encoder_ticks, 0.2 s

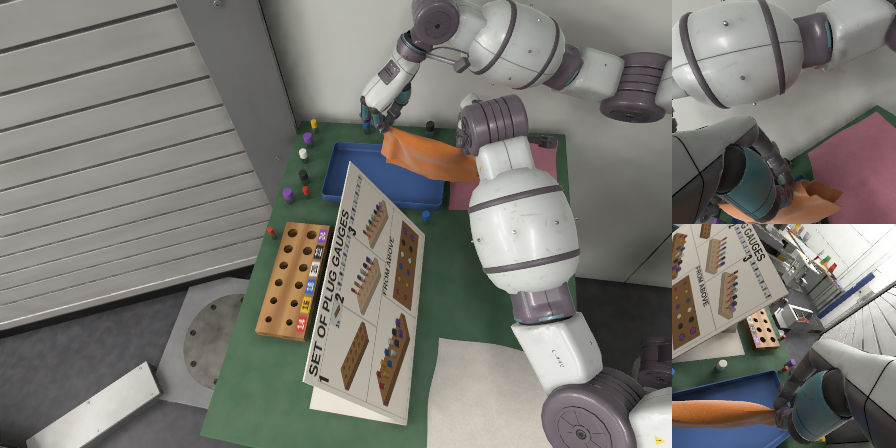R joints 51 27 -16 84 45 -84 -34, 810 -295 198, 9 -17 -98, 70 71 -6, 0, tips 21 51 151, 31 67 155, 6 62 152. L joints 56 5 -52 95 48 -72 -17, 623 -260 198, 15 -10 -98, -21 97 -13, 0, tips 22 -51 151, 29 -69 153, 6 -64 153. Torso joints 555. Base. Camera 596 404 945, 27 -47 -84, -94 -30 -14
2631,2357,1869,3005,2562,1087,1657,0,21,51,151,31,67,155,6,62,152,2682,2105,1459,3129,2590,1224,1849,0,22,-51,151,29,-69,153,6,-64,153,555,0,0,2048

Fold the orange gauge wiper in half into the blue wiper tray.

2671,2348,1843,2943,2548,1105,1615,0,24,65,147,30,55,150,6,61,152,2677,2088,1474,3083,2593,1288,1820,0,23,-62,147,29,-61,151,7,-60,151,555,0,0,2048
